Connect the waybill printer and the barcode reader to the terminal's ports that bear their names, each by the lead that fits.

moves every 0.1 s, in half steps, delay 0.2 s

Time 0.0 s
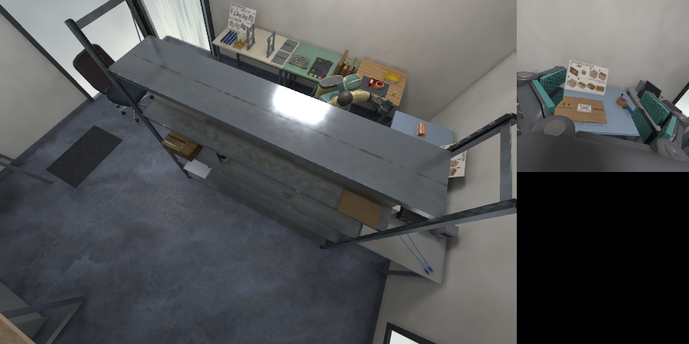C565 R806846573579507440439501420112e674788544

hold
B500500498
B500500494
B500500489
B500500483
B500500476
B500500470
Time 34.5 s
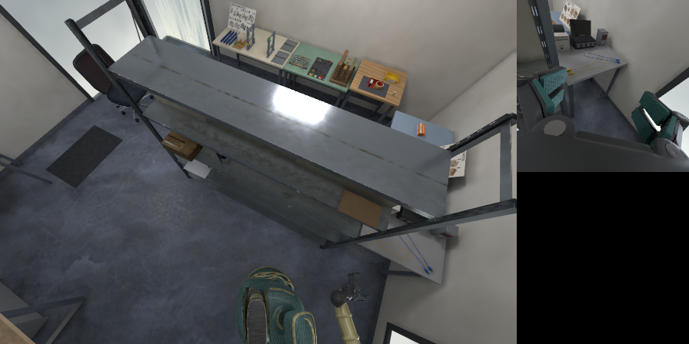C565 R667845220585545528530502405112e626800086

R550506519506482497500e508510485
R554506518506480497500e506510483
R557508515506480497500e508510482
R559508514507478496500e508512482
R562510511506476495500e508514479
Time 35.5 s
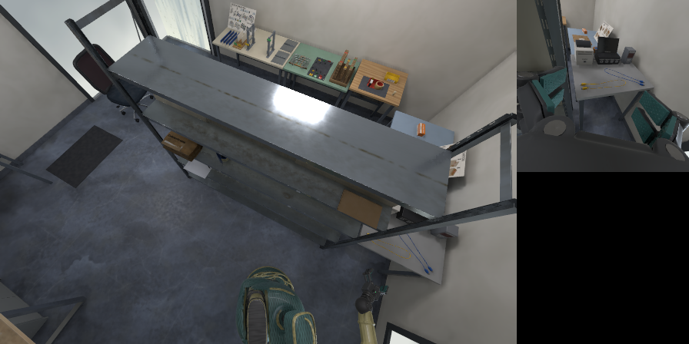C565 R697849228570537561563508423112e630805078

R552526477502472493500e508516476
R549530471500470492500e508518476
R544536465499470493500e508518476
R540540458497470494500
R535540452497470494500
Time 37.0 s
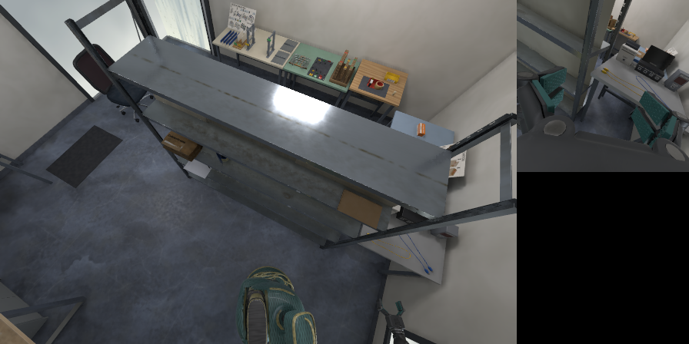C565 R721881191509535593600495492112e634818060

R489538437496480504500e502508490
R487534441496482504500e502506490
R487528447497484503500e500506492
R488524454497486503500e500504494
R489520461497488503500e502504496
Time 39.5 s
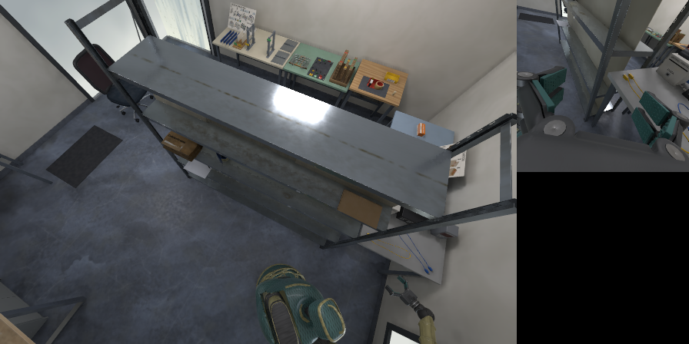C565 R751899226453540579586500551112e701823094

B558504562
B551503555
R496498498500500500500 B542502544
R497496497 B533502534
B522501523
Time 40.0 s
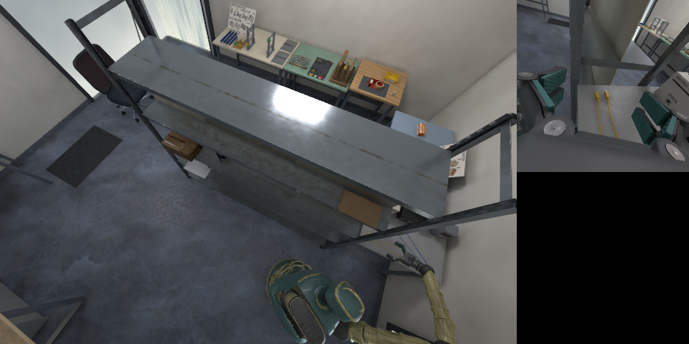C565 R762899279436540565571500570112e746823142

R499498499 B510501510
R498496491
hold
hold
hold
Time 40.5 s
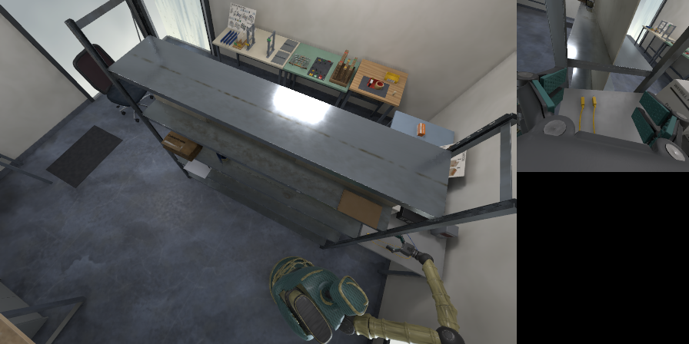C565 R764898291432540562567500574112e757823158

hold
hold
hold
hold
hold
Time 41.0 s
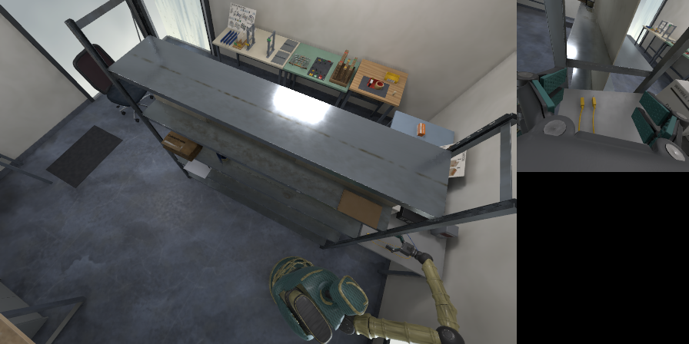C565 R763899292432540562567500574112e758823158

R496508504500496500460 B500500500
R490518509500490500460
R482534516500482500460
R476546522500474500460
R473556527500470500500
R469560528500468500500
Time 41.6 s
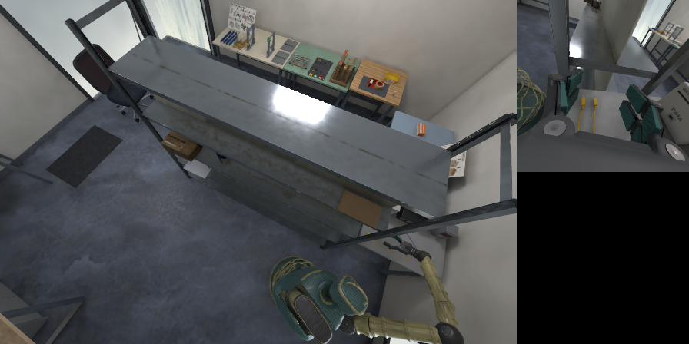C565 R761902293428540556561500579069e760825163

R469558528500468500500
R473552524500470500500
R481538518500478500500
R488524511500488500500
R493510504
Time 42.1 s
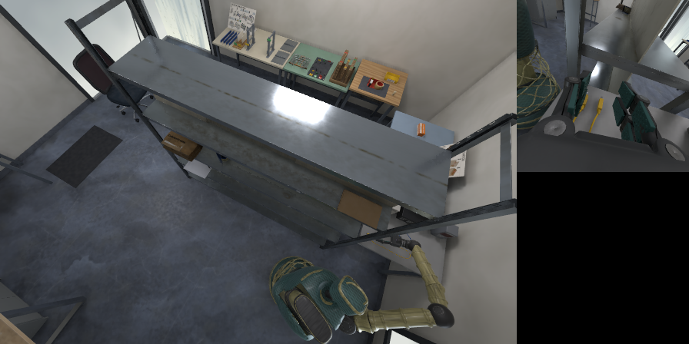C565 R754918300415540533536500593049e765835184

R497502500500498500500
R500498500
hold
hold
hold
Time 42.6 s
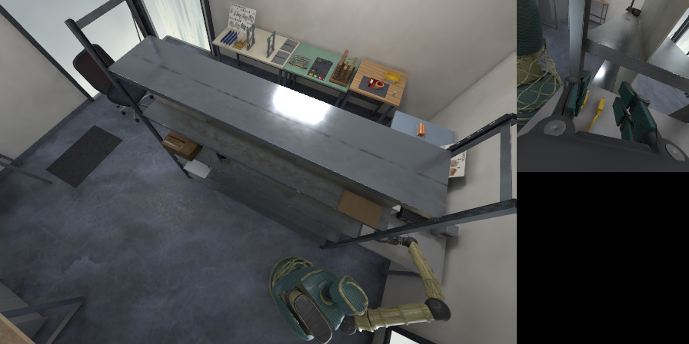C565 R752921302413540528531500595049e765838188

R495514510501502501472
R491528517501502504500
R492538515
R495540510
R498532504
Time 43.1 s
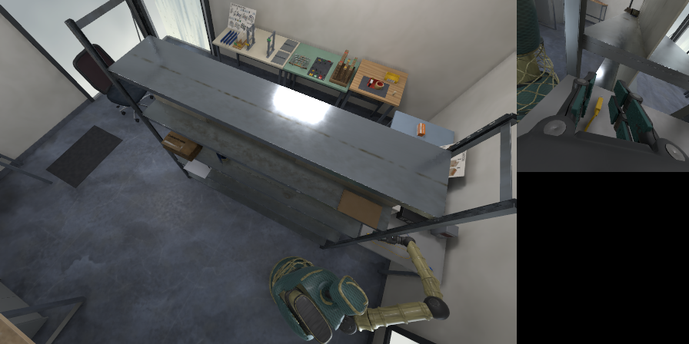C565 R751925304412538529531500595023e766840190

R499526501
R500516500
R499510499
hold
hold
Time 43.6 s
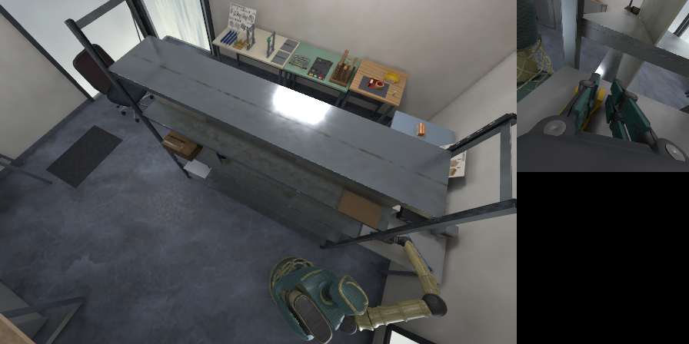C565 R751932305412538529531500595021e768845193

R500498500500500500478
hold
R499500501
hold
hold
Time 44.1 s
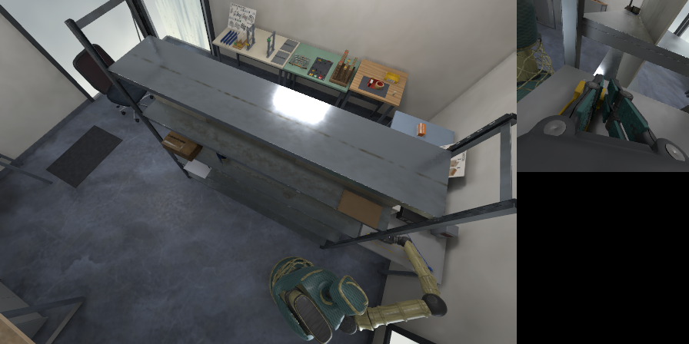C565 R751932305412538529531500595010e768845193

hold
R506486500
R513470499501502499500
R526458498500504494500
R534458499499508490500
R543470499499514482500
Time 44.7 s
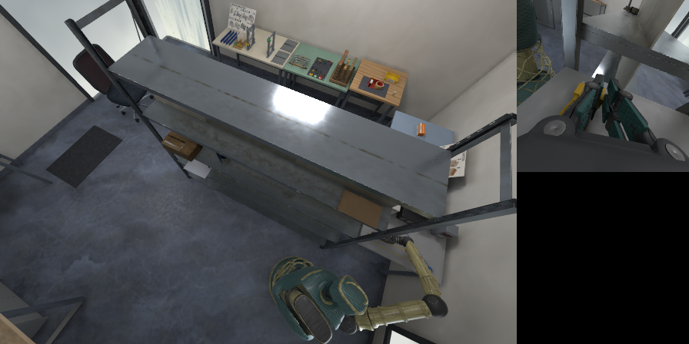C565 R753928305413538530532500595010e768844192

R548486496500520473500
R550494495500524470500
R550496498500524470500
R551494499500524470500
R551494497501524469500
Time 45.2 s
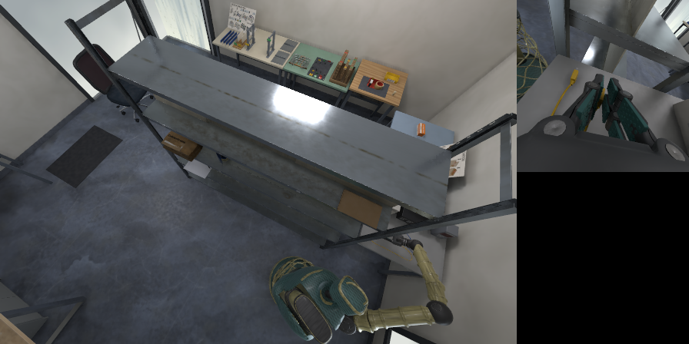C565 R765923304428555543547492588010e763833186

R550494495501524469500
R551496497501522469500
R551498497501522469500
R551496497504522469500
R551496497504522469500
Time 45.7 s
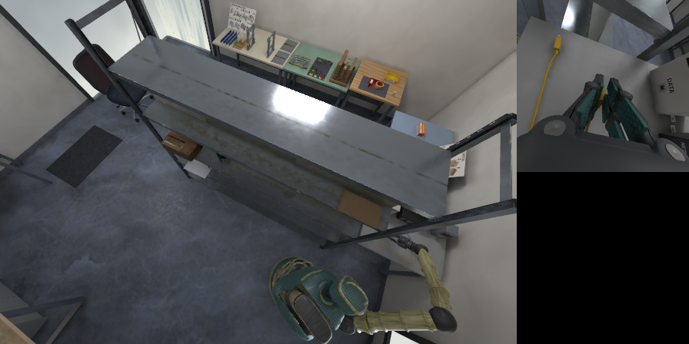C565 R780922303457570557560476576010e755822180

R554498497504522469500
R552500498506522468500
R551498497506522468500
R553498495507522469500
R551500497508520468500
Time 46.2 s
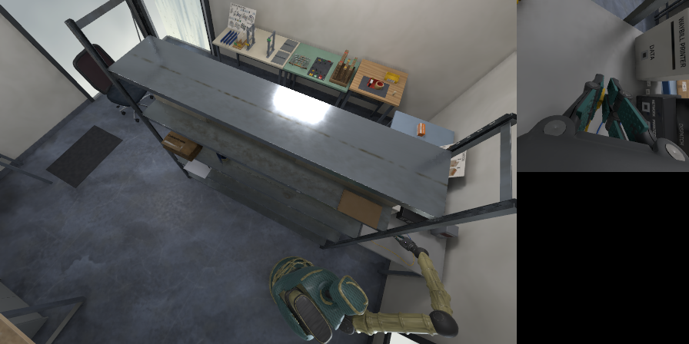C565 R794921302490575566564454562010e749814177

R551500497508520468500
R553500495508520468500
R551500497511518468500
R554502497511518468500
R554504497511518468500
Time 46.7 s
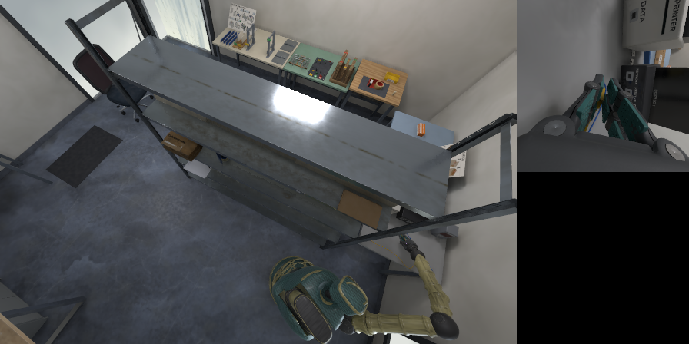C565 R809921301524567570557432546010e747812175

R551502499513516467500
R551502497514516468500e540542485
R553504495515516470500e540546488
R551504497515514470500
R551504497516514467500
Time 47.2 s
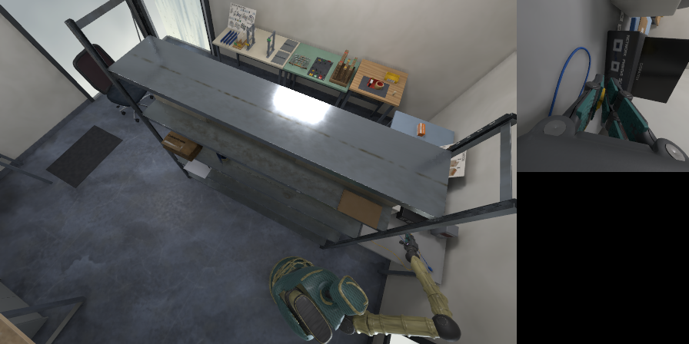C565 R823921300552548570540413529010e754819172

R553504495516514467500
R552506498517514468500
R552508498517512468500
R548510499514512471500
R534518507509508481500
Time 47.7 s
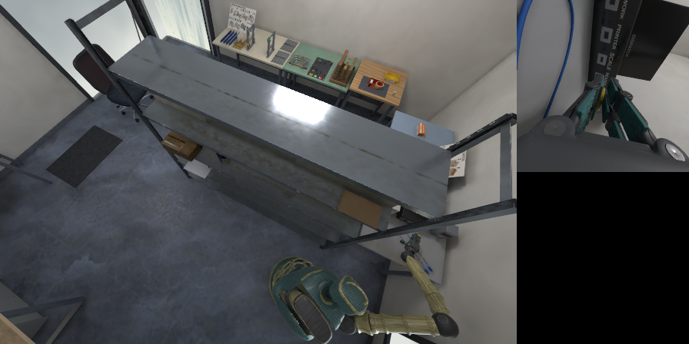C565 R839923299573517566513401511010e768838171

R518524513
R507518510503500497500
R501506504501500499500
hold
hold
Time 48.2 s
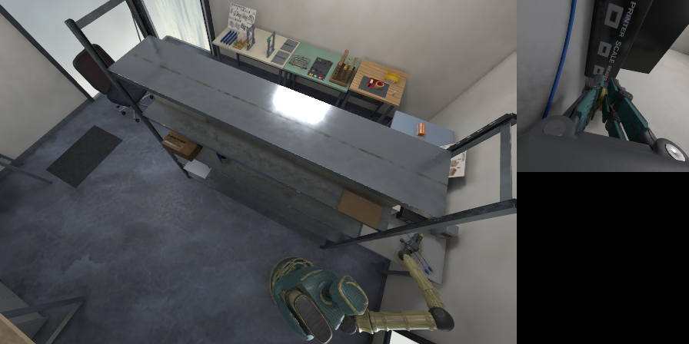C565 R845927300576506564504400505010e772846175

hold
R503504506
R509510513
R519518526500500503500
R524522535500502503500
